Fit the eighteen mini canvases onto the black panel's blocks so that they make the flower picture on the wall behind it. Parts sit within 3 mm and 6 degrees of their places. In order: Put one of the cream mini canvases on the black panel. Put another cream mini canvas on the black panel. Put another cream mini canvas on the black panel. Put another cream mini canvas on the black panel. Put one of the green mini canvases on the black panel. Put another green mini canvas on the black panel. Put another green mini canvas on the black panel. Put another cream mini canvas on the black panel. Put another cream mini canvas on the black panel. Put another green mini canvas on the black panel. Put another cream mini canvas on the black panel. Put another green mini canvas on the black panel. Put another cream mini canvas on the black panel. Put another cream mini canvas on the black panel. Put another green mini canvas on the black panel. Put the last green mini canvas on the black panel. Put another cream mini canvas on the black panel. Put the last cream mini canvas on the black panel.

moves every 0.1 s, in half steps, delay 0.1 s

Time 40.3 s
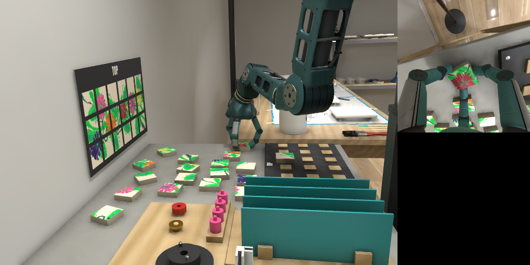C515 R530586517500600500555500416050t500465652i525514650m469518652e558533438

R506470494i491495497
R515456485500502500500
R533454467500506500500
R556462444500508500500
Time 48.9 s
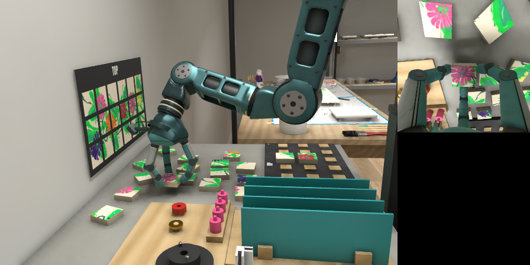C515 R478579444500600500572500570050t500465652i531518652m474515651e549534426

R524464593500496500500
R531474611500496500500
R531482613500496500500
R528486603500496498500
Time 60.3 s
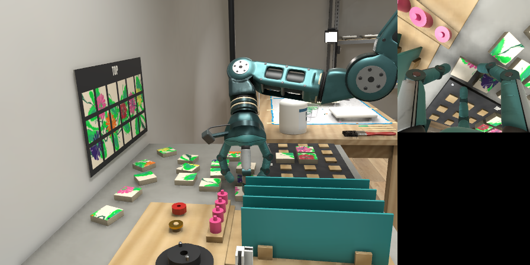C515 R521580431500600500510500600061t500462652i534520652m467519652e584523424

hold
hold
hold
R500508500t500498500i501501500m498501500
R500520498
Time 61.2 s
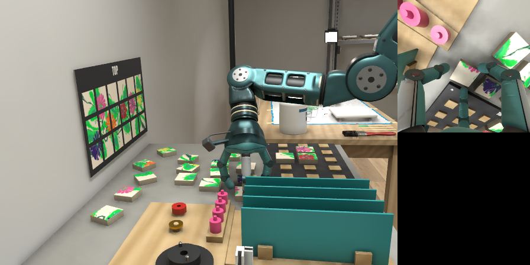C515 R521585431500600500510500600064t500460652i535520652m465520652e584523424

hold
hold
hold
Rt500504500i496498500m504498500
hold
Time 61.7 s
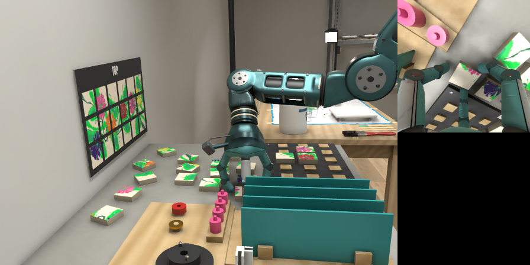C515 R521586431500600500510500600064t500460652i535520652m465520652e584523424

Rt500504500i496498500m504498500
Rt500504500i500500501m501500500
Rt500504501i501500500
Rt500501500i497498499m503498499
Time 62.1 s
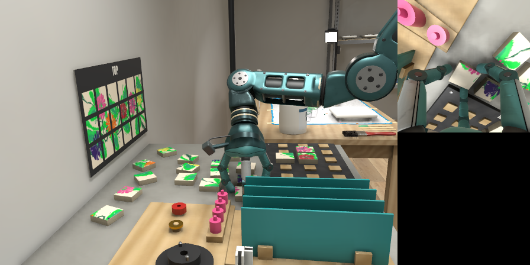C515 R521586431500600500510500600057t500465652i533519653m468519653e584523424

Rt500503498i491495497m509495497
Rt500508497i485491495m515491495
Rt500510497i483490494m517490494
Ri483490494
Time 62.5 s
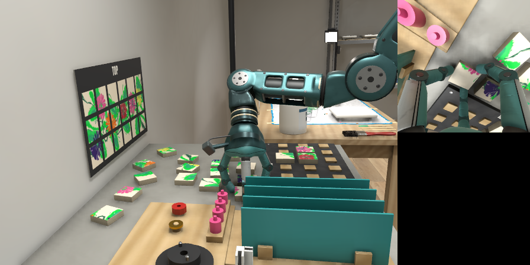C515 R521586431500600500510500600051t500470651i531518652m470518652e584523424

R500494500
R500486500t500506498
R502472504500494500500m517491494
R506458508500486500500
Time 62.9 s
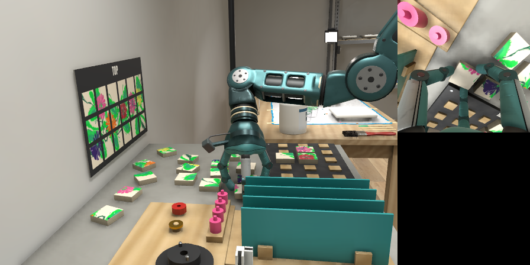C515 R521584431500600500509500600050t500470651i531518652m470517652e584523424

R511454521503482512500
R522458535511480532500m517491494
R534464546524474549500i483491494m517491494
R542466554540462558500i483491494m517491494
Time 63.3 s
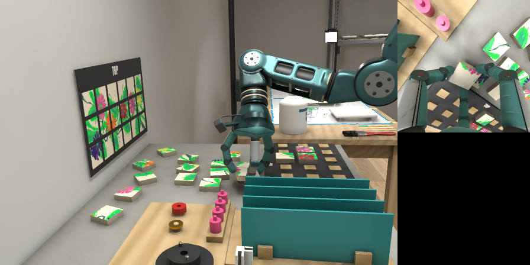C515 R524575437484599505496494600050t500470651i531518652m470517652e589526423

R544472556552450550500i483491494m517491494
R538478550563440535500i483491494m517491494
R528484545567434517500i482491494m517491494
R522490541568430501500i482491494m517491494
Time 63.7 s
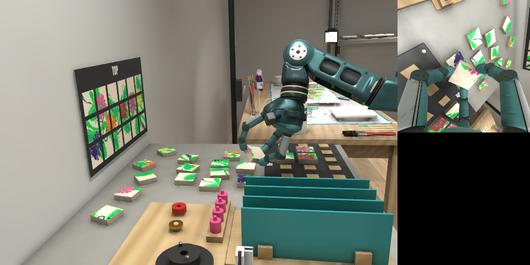C515 R532569448447581527467452581050t500470651i531518652m470517652e609533416

R520494539567428487500i482491494m517491494
R520498537563428477500i482491494m517492494
R520500537558428466500i482491494m517492494
R520504537552428456500i482492494m517492494
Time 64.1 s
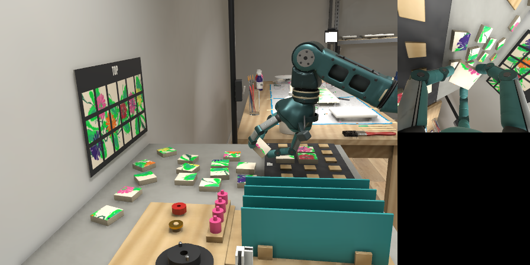C515 R536567457439573532431432525050t500470651i531518652m470517652e614534413

R518508541542430446500i482492494m517492494
R520512545533432437500i482492494m517492494
R524516553517436431500i482492494m517492494
R525520561499442428500i482492494m518492494
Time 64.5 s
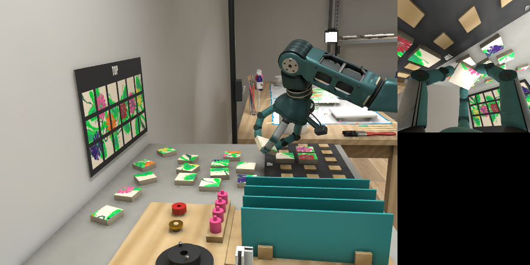C515 R542570466457587526412466467050t500470651i531518652m470517652e608533415

R529518565485448431500i482492494m518492494
R531512569473452441500i482492494m518492494
R535508568476446457500i482492494m518492494
R537506566489428479500i482492494m518492494
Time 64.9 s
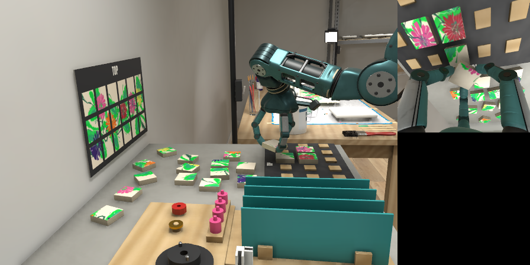C515 R549573480495600503423498436050t500470651i531518652m470517652e593527428

R537510560498420496500i482492494m518492494
R534512552502426502500i482492494m518492494
R526512539502440502500i482492494m518492494
R515510525502460502500i482492494m518493494
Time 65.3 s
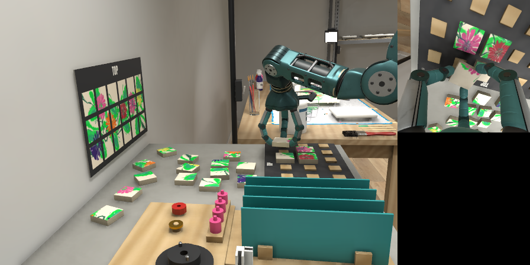C515 R557576492500600499467499406050t500470651i531518652m470517652e598527431

R505506514502478500500i482493494m518493494
R502504506502492500500i482493494m518493494
R500502500i482493494m518493494
Ri482493494m518493494
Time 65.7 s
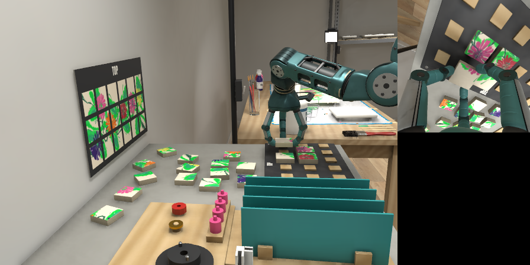C515 R558577495500600500481500402050t500470651i531518652m470517652e601528431

Ri482493494m518493494
Ri482493494m518493494
Ri481493494m518493494
R498506500500500498500i481493494m518493494
R496516498498500492500i481493494m518493494
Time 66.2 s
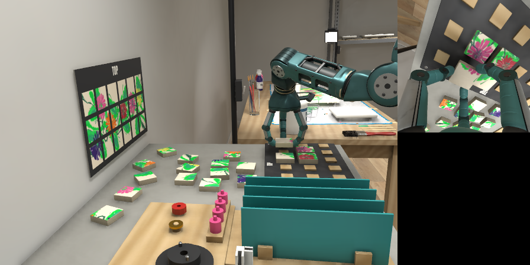C515 R559577494500600500481500402050t500470651i531518652m470517652e601529431

R496520498499500488500i481493494m518493494
R496518498498500490500i481493494m518493494
R498516500500500492500i481493494m518493494
R498512500500500496500i481493494m518494494
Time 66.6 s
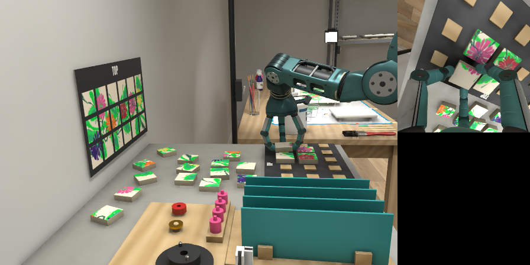C515 R558581494507600499481500402050t500470651i531518652m470517652e598527432

R500508500i481494494m519494494
R500506500i481494494m519494494
R500504500i481494494m519494494
Ri481494494m519494494
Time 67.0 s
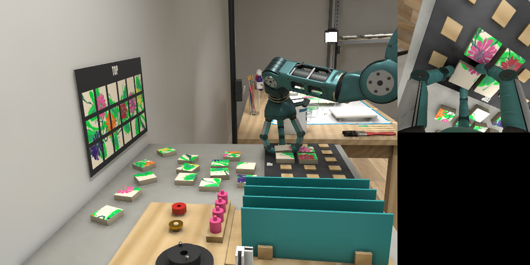C515 R558583494508600499481500402050t500470651i531518652m470517652e598527432

Ri481494494m519494494
Ri481494494m519494494
Ri481494494m519494494
Rt500503499i490497498m510497498
Rt500501500i499500500m501500500
Rt500499500i501500500m499500500
R498500500t500498500i501501500m499501500
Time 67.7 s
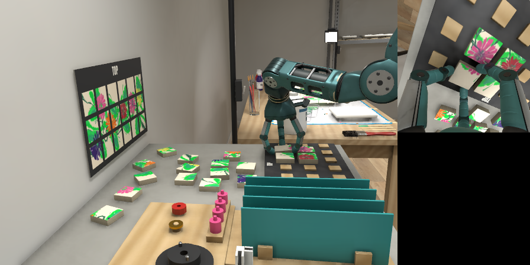C515 R558583494508600499481500402052t500470651i532518652m469518652e598527432

R498494500t500498500i502501500m499501500
R500484498t500498500i502501500m499501500
R494472498500498500500i502501500
R484458497500494502500
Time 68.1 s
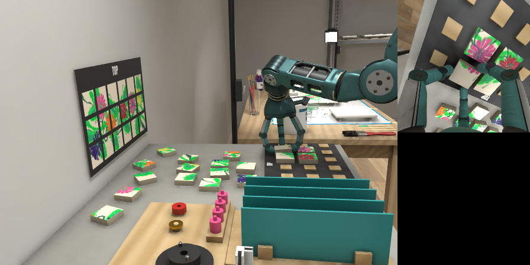C515 R558580494508600499481500402056t500467651i534519652m467519652e597527432

R466454495500490502500t500497500i499500500
R448460492500484504500t500496501
R442474489500482504500t500496501
R456490492498486502500t500497501
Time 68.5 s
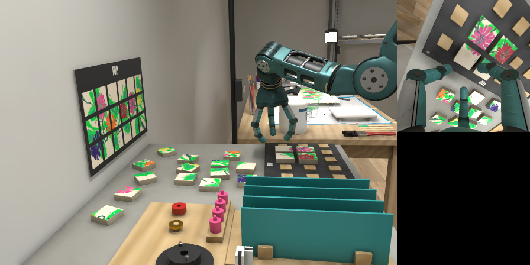C515 R549572493506600499490500400059t500464651i533519652m467519652e594525433

R474498495498492502500
R490500498500496502500
hold
hold
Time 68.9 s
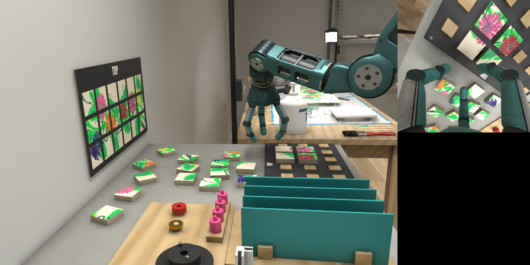C515 R544571492505600499496499400060t500462652i533519652m467519652e591524434

Rt500499500 B501500501
B505500509
B512500523
B521501540
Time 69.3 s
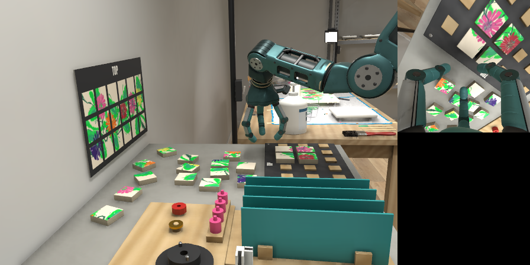C515 R542571490505600499497499400060t500461652i533519652m467519652e590524433

R494502498 B528501554
B534502564
R494502498 B537502569
B538502571
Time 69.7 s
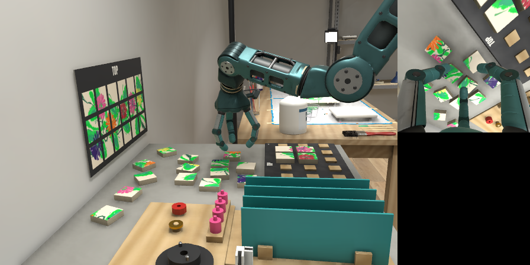C515 R516571474505600500514499401060t500461652i533519652m467519652e576524427

R500498498 B536502567
B532502561
B526501548
B518501534
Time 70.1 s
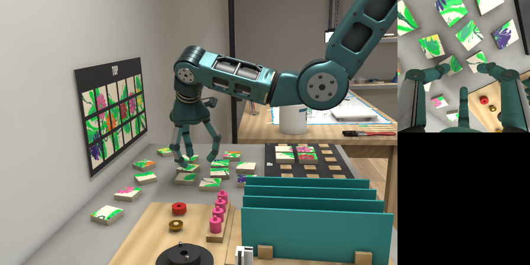C515 R490571449505600501533499405060t500461652i533519652m467519652e557524414

R504498502 B509501517
R506498506 B505500500
B509500482
B517500466
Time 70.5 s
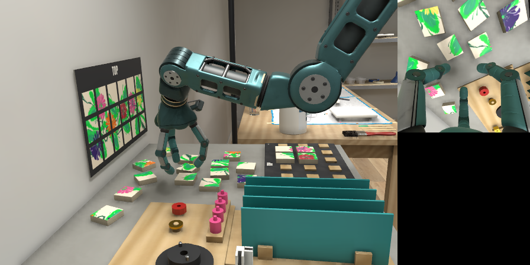C515 R485571444505600501536499407060t500461652i533519652m467519652e551524409

B525499451
R492504500 B532499438
R494504502 B537498431
B538498429
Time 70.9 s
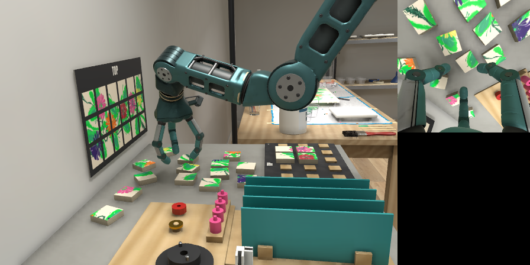C515 R481571460505600501522499402060t500461652i533519652m467519652e543524415

B537498430
R504498502 B534498436
B529499445
B522499459
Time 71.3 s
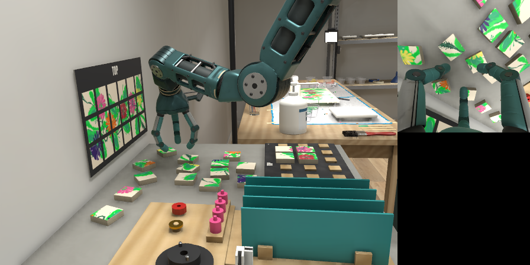C515 R480571484505600499502499400060t500461652i533519652m467519652e531524427

B513500474
R502498496
hold
R504496496
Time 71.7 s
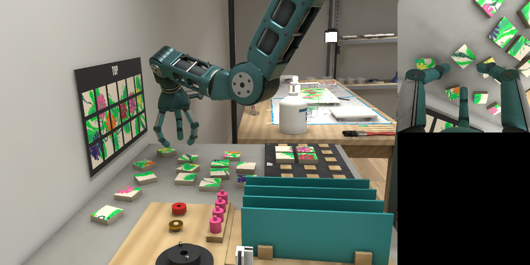C515 R480572491505600499495499400060t500461652i533519652m467519652e527524433

hold
hold
hold
hold
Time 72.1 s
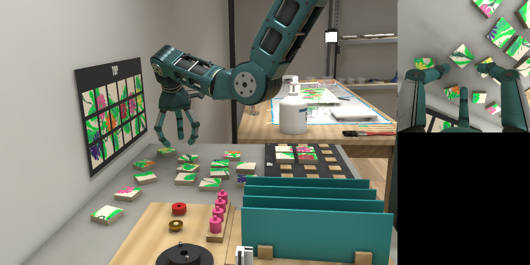C515 R481571490505600499496499400060t500461652i533519652m467519652e528524432

hold
R490498498500496502500
R470502495500490502500
R440510489500482502500
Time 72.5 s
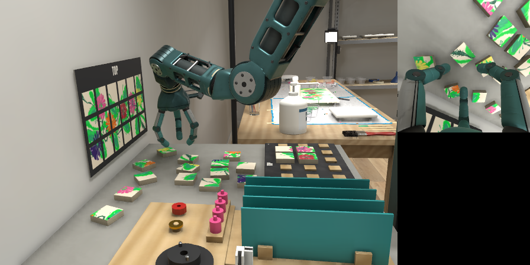C515 R479571490504600499498499400060t500461652i533519652m467519652e527524433

R415520484500474504500
R405530482500470506500
R411534482500470506500
R433528487500478506500
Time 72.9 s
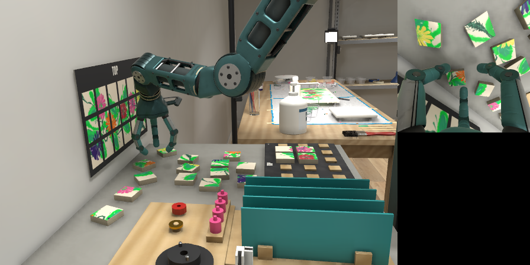C515 R461576487502600499517499401060t500461652i533519652m467519652e519519434

R458520492502486504500
R480512497
hold
R500502500
